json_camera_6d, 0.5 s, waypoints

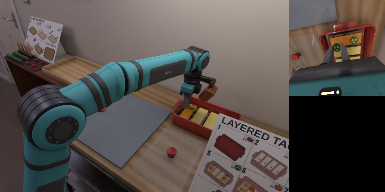R 193 36 867, -4 82 57, 52 -47 71, 22. Camera 620, 3 -82 -57
{"arm": {"position": [0.193, 0.036, 0.867], "rotation": [-0.851, -0.327, 0.411, 0.524, -0.472, 0.710], "gripper": 0.022}}

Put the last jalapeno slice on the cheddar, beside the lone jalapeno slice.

{"arm": {"position": [0.201, 0.046, 0.872], "rotation": [-0.851, -0.322, 0.415, 0.524, -0.471, 0.710], "gripper": 0.021}}
